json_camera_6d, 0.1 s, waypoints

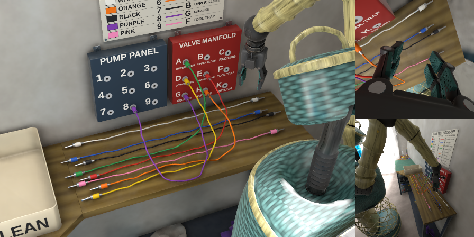R 271 -140 1733, 4 68 73, 92 26 -30, 56. Base. Camera 2007, 1 -77 -64
{"arm": {"position": [0.271, -0.140, 1.733], "rotation": [0.390, -0.683, 0.617, 0.920, 0.258, -0.295], "gripper": 0.056}, "base": [0.000, 0.000, 0.000]}

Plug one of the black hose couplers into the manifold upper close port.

{"arm": {"position": [0.310, -0.125, 1.765], "rotation": [0.634, -0.566, 0.526, 0.771, 0.413, -0.485], "gripper": 0.056}, "base": [-0.001, 0.000, 0.000]}
